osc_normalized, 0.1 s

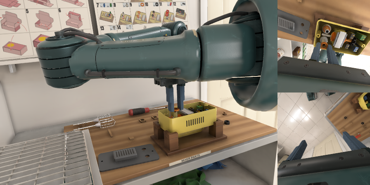R 416 -27 1236, 0 0 -100, 0 100 0, 110. L 277 345 1023, 0 0 -100, 49 -87 0, 21. Base. Camera -270 352 1213, 95 18 -25, 16 -98 -9

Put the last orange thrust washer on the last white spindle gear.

[0.000, 0.000, 0.000, 0.000, 0.000, 0.000, -1.00, -0.002, 0.002, -0.013, 0.000, 0.000, 0.000, 1.00, 0.000, 0.000, 0.000]
